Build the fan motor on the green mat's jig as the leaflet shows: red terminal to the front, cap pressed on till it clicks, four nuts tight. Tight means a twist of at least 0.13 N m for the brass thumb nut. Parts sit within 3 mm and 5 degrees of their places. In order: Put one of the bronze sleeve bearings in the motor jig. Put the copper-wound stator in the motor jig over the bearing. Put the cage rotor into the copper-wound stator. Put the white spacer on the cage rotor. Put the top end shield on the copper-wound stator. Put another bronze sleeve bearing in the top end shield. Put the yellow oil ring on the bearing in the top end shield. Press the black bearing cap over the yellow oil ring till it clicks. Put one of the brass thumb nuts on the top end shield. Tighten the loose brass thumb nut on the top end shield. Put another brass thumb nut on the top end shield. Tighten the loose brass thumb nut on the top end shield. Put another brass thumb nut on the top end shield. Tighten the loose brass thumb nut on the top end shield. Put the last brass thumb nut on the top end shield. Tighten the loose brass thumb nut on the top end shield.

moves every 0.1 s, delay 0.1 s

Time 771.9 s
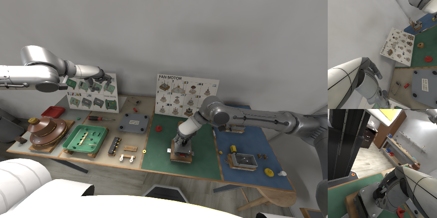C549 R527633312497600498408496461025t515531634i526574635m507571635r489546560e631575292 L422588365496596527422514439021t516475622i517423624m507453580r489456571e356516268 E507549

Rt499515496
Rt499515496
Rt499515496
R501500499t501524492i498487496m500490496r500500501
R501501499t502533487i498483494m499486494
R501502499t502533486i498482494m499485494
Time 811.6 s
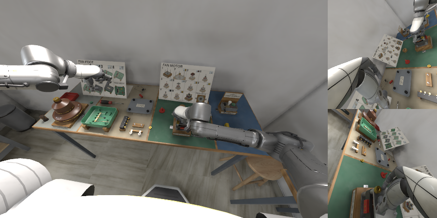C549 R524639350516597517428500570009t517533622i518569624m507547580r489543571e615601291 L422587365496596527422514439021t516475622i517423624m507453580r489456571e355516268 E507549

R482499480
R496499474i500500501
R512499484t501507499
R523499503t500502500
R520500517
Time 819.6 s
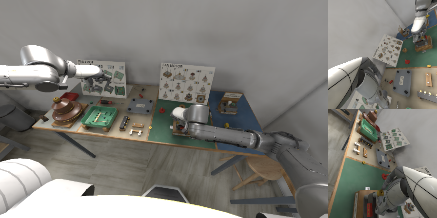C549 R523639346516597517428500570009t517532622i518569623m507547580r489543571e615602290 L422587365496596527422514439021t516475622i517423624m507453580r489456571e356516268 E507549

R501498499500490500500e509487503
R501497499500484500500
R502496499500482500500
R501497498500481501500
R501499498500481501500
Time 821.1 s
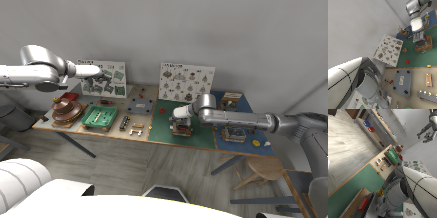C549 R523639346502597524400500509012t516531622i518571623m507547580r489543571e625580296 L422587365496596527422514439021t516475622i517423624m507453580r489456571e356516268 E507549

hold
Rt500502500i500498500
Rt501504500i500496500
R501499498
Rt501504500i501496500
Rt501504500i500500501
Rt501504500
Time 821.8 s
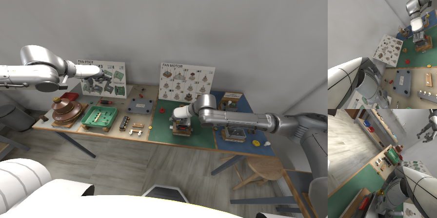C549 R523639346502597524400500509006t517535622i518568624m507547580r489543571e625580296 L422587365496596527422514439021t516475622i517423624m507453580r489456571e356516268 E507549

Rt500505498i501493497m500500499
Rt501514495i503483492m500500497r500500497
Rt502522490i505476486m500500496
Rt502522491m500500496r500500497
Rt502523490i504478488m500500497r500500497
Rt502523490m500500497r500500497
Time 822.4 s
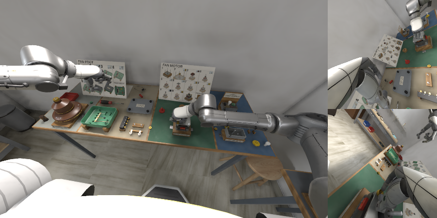C549 R523639346502597524400500509002t518538622i519565622m507547575r489543568e625580296 L422588365496596527422514439021t516475622i517423624m507453580r489456571e356516268 E507549

Rt502523490m500500497r500500497
Rt502523489m500500497r500501497
Rt502523489m500500497r500501497
R501501498500502500500t503523489m500500497
R501501498500509500500t503523489m500501498r500501498
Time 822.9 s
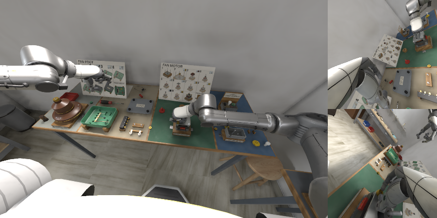C549 R523639347502597524400500510002t518538622i520565623m507547570r489544562e625580295 L422588365496596527422514439021t516475622i517423624m507453580r489456571e356516268 E507549

R501501497500516499500t503524489m500501498
R501501497500519500500t503524489m500501499r500501499
R501501498500519500500t503524489m500501499r500502499
R501501498500520500500t503524489
R500501498500520500500t503524489
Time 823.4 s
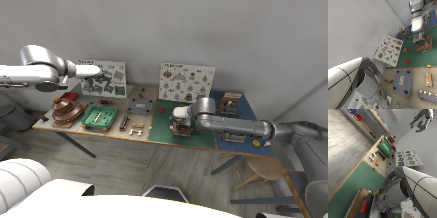C549 R523639347509597522407500537003t518538622i521564623m507549568r489546560e622591292 L422587365496596527422514439021t516475622i517423624m507453580r489456571e356516268 E507549

R500501498500520500500t503524488
R500501498500519500500t503524488i502479488
R500501498500519500500t503524488
R500501498500520500500t503524488e485516501
R500501499500520500500t503524488i503479489
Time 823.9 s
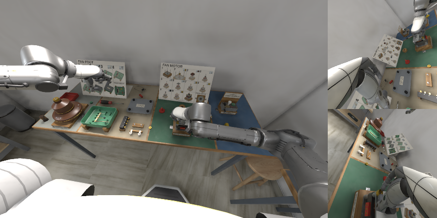C549 R523639346516597518425500566003t517537622i519564623m507549568r489547560e616601291 L422587365496596527422514439021t516475622i517423624m507453580r489456571e356516268 E507549

R500501499500520500500t504524488
R500501499500520500500t504524488i503480489
R500501498500520500500t504525488
R500502498500519500500t504525488
R500502499500519500500
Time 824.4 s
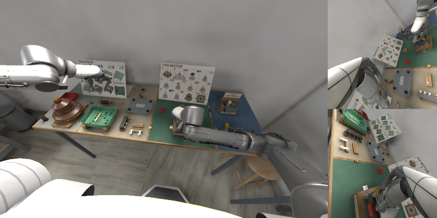C549 R523638346520597511452500588003t517537622i520564623m507549568r489547560e607608292 L422587365496596527422514439021t516475622i517423624m507453580r489456571e356516268 E507549

R500502499500520499500
R499502499500520499500
R499502499500520500500
R499502499500517500500
R499502498500510500500
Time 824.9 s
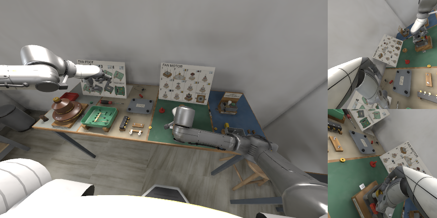C549 R524638346523597504484500599003t517537623i520563622m507549568r489547560e596614293 L422587366496596527422514439021t516475622i517423624m507453580r489456571e356516268 E507549

hold
hold
R501499499500500500500t505525487i503481490
hold
hold
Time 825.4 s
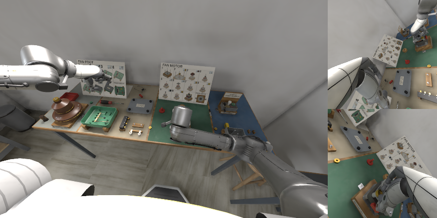C549 R524638346524597502489500599002t517537623i519563622m507549568r489547560e595615293 L422587365496596527422514439021t516475622i517423624m507453580r489456571e356516268 E507549

Rt505526487i504482491
R501499499
R501499499500500500500
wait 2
Rt504521489i503486493
Rt501508497i501494498
Rt500499500i499500500
Ri500501500
Rt500499500
Rt500498500i500502500
Rt499497500i499503500
Rt499493500i499506501m500499503r500499503
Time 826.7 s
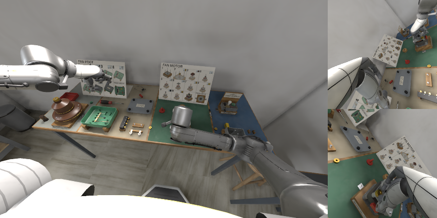C549 R524638346524597502489500599005t517535623i519564622m507549568r489547560e596615292 L422587365496596527422514439021t516475622i517423624m507453580r489456571e356516268 E507549

Rt499495500m500498507r500499505
Rt500498500m500498508r500499506
Rm500500507r500499506
Ri500501500m500500505r500500502
Rr500499503
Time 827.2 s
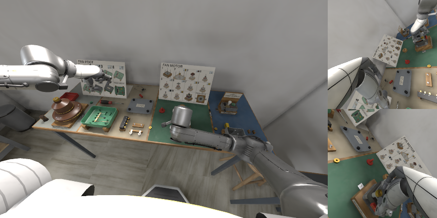C549 R524638346524597502489500599012t516530623i518570623m507547577r489545568e596615293 L422587365496596527422514439021t516475622i517423624m507453580r489456571e356516268 E507549

Rm500500502r500499503
Rr499499504
Rr499499504
R500499499r500499502
R498497499500501500500r501500500
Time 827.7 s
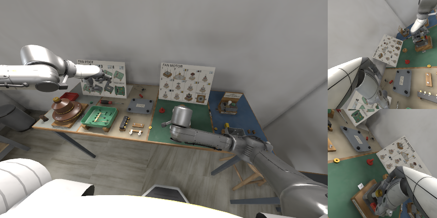C549 R524638346524597502489500599012t516531623i518571623m507547580r489543573e595615293 L422587365496596527422514439021t516475622i517423624m507453580r489456571e356516268 E507549

R498491498r501500498
R500485498
R501483499
R501485500
R501490499
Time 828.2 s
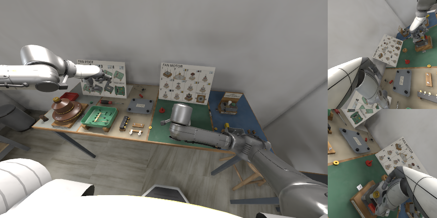C549 R524633346524597502490500599012t516531623i518571623m507547580r490543571e594613295 L422587365496596527422514439021t516475622i517423624m507453580r489456571e356516268 E507549

hold
hold
hold
R501490499t500497499i500503500
R502479499501500501500i499503500
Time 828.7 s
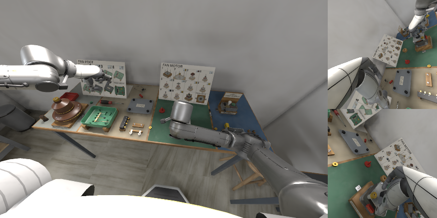C549 R524630346524597502490500599013t516530623i518571623m507547580r490543571e593613296 L422587365496596527422514439021t516475622i517423624m507453580r489456571e356516268 E507549

R509469499503500503500
R518467499505499506500t500499500e519490499
R531481499508499509500
R540499499511498511500
R543512499514498512500
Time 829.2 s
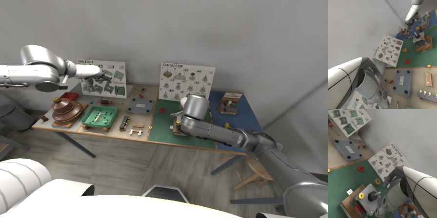C549 R534620346512598513489488599016t516528622i517574624m507547580r490543571e607611289 L423587365496596527422514439021t516475622i517423624m507453580r489456571e356516268 E507549

R541516499515498511500
R542518499513499508500e547502438
R545520500509499504500
R549522501505499501500
R550523501502500498500
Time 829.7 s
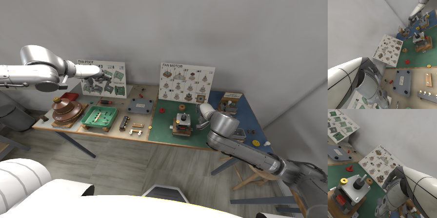C549 R556629348500595531489469594016t516528622i517574624m507547580r490543571e630611259 L422587366496596527422514439021t515475622i517423624m507453580r489456571e356516268 E507549

R550522502500500496500
R549521503498501495500e524478478
R546519503492501494500e521473493
R543518504487501493500e517470506
R541521505484501493500
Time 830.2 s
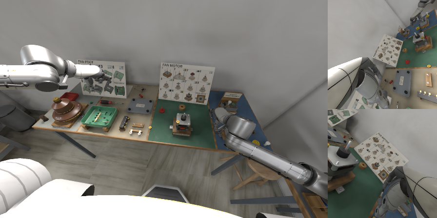C549 R580640350510597521487480597016t516528622i517574624m507547580r490543571e641599251 L422587366496596527422514439021t516475622i517423624m507453580r489456571e355516269 E507549

R538526504485501495500
R528529502489501497500
R516528500493501499500
R507521499
R502513499499500500500
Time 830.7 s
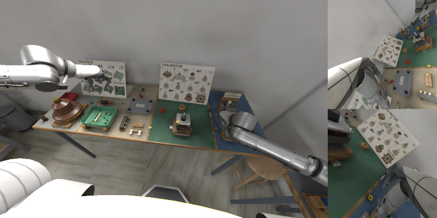C549 R593654350514599504488498599016t516528622i517574624m507547580r490543571e643595253 L422587365496596527422514439021t516475622i517423624m507453580r489456571e355516268 E507549

R500506499
hold
hold
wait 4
R499499499
hold
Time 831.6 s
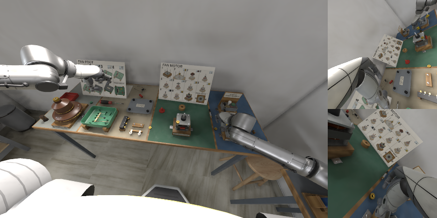C549 R593656350514599503487498599016t516528622i517574624m507547580r490543571e642596253 L422587365496596527422514439021t516475622i517423624m507453580r489456571e355516268 E507549

hold
hold
R500505500
R499512501
R499518502
R498521502
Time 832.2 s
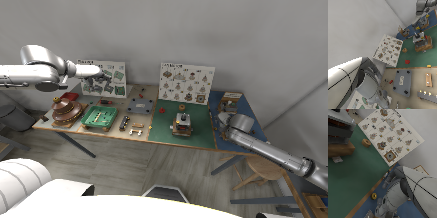C549 R593660351514599503487499599016t516528622i517574624m507547580r490543571e641599253 L422587365496596527422514439021t516475622i517423624m507453580r489456571e355516268 E507549

R499520501
R500516499
R501511498
R500507499
R500503499
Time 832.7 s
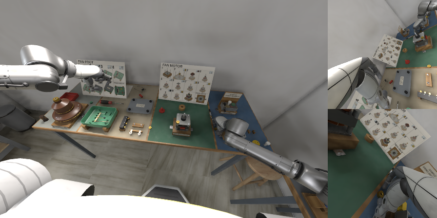C549 R592668351514599503487499599016t516528622i517574624m507547580r490543571e638603252 L422587365496596527422514439021t516475622i517423624m507453580r489456571e355516268 E507549

hold
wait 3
Rt500503500i500497500
Rt501505500i501495500
hold
Rt501504500i501495500
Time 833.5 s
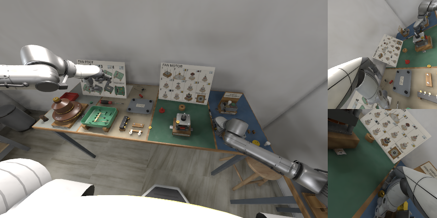C549 R592668351514599503487498599011t516531622i518570624m507547580r490543571e638604252 L422587365496596527422514439021t516475622i517423624m507453580r489456571e355516268 E507549

Rt500504500i500495500
Rt501504500i500495500
Rt500499500i500499500
Rt500502499i501497498m500500499
Rt500505498i501495497m500500497r500500497
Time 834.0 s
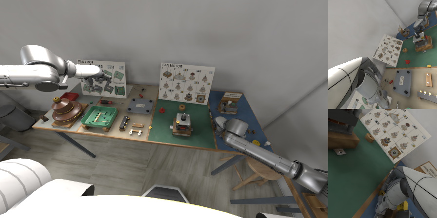C549 R592668351514599503487498599007t517533622i518566624m507547580r490543571e638604252 L422587365496596527422514439021t516475622i517423624m507453580r489456571e355516268 E507549

Rt500505499m500500496
Rt500505499i500496499r500500497
Rt500504499m500500497r500500497
Rt500504499m500500497r500500497
Rt500504499m500500497r500500497
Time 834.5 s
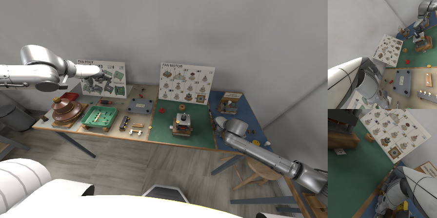C549 R592668351514599503487498599005t517535622i518565623m507547575r490543566e638604252 L422587365496596527422514439021t516475622i517423624m507453580r489456571e355516268 E507549

Rt500504499m500500497r500501497
R500494499e502495504
R500484499t500504499m500501498e505489505
R500471499t500504499m500501498r499501499
R500459499
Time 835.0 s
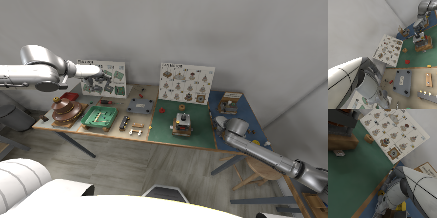C549 R592664351514599503487498599005t517535622i518565623m507548571r490544563e640600253 L422587365496596527422514439021t516475622i517423624m507453580r489456571e355516268 E507549

R498453500501496500500
R495453500502490500500
R489458500504486501500
R482466501507484502500
R476474502509484502500
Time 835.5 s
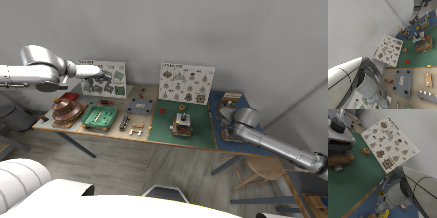C549 R589642352513599510473494596006t517535622i518565623m507548570r489545562e646588254 L422588365496596527422514439021t516475622i517423624m507453580r489456571e355516268 E507549

R471482503510484502500
R466486504508483501500
R461486506504482500500e495495523
R458485507501481499500e494489532
R456485508500481499500e492487536
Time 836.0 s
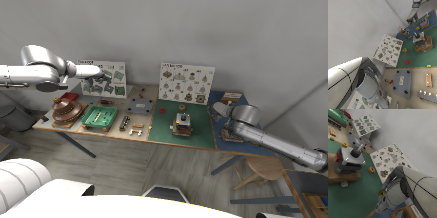C549 R571633355506597525446482582006t517535622i518565623m507548570r489545562e644586262 L422587366496596527422514439021t516475622i517423624m507453580r489456571e355516269 E507549

R457485507498482498500
R459485507495483497500
R461489508492483496500
R460497508491483495500
R467506506492484496500
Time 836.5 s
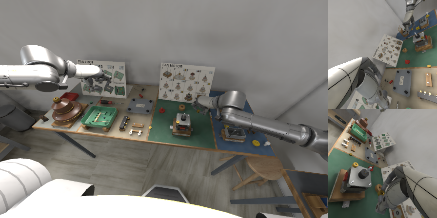C549 R549627360505598519422492561006t517535622i518565623m507548569r489545562e636577284 L422587365496596527422514439021t516475622i517423624m507453580r489456571e355516268 E507549

R480516503495486497500
R492519501497490498500
R498515499499494500500
R501508499500497500500
R501504498
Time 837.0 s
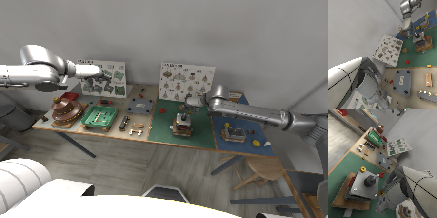C549 R542635361506599514411499546006t517535622i518565623m507548570r489545562e631576291 L422587365496596527422514439021t515475622i517423624m507453580r489456571e355516268 E507549

hold
hold
hold
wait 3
R500501498501500501500
R500502498
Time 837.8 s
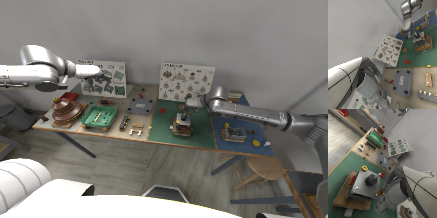C549 R542636361506599514411499545006t517535622i518565623m507548570r489545562e631577290 L422587365496596527422514439021t516475622i517423624m507453580r489456571e356516268 E507549

R501502498
R501502498
R501502499
R500503499500501500500
R500503499500503500500
